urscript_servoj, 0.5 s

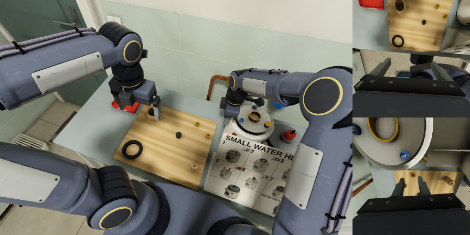R joints -26 51 -8 85 -16 53 115, 509 -36 188, 0 0 -100, -99 -11 0, 36. L joints -37 -10 -22 116 -23 80 21, 301 239 383, 0 0 -100, 0 -100 0, 110. Torso joints 590. Base. Head 20 56. Camera 39 25 812, 53 19 -83, 34 -94 0
servoj([-0.4587, 0.8891, -0.1417, 1.4832, -0.2763, 0.9191, 2.0089]) # right
rq_move(172) # right
servoj([-0.6529, -0.1757, -0.3858, 2.0254, -0.4085, 1.3960, 0.3717]) # left
rq_move(0) # left
set_torso([0.590])
set_base([0.000, 0.000, 0.0000])
set_head([0.3452, 0.9705])

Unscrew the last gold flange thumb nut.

servoj([-0.4103, 0.6952, -0.2651, 1.4420, -0.1950, 1.1004, 2.2984]) # right
set_base([0.000, 0.000, -0.0001])
set_head([0.3426, 0.9696])
